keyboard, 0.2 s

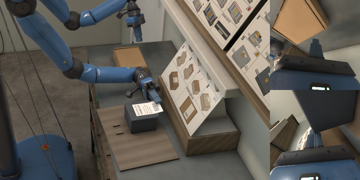R 131 1032 1346, 36 -2 -93, 18 98 5, 4. L 53 996 1826, 22 93 -30, 60 11 79, 0. Base. Camera 1124, 2 59 81, 100 -3 0

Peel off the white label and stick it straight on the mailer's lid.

R> a5 r16 s2 i3 l10 x4
